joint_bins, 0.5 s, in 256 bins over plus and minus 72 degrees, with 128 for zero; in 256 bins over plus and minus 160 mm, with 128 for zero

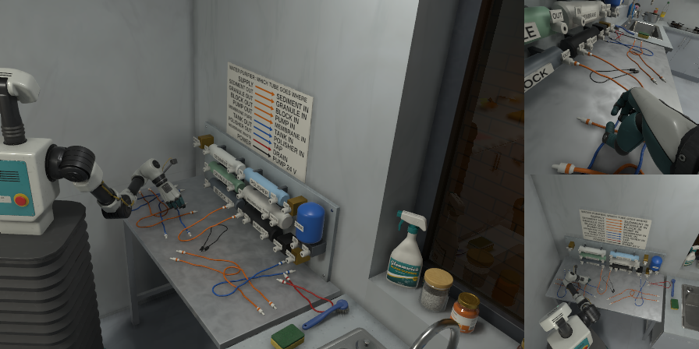R joints 30 10 64 -34 -107 143, 470 -448 879, 25 -35 -90, -83 -56 -2, 5, tips 18 32 106, 18 62 108, 6 43 74, -10 40 66, -21 39 60. Torso joints 397. Base. Camera -1404 -771 1970, 90 -2 -44, 0 -100 5

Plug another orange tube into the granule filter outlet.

128 127 126 127 129 128 14 128 128 128 128 128 128 128 128 128 128 128 128 128 128 128 128 128 128 128
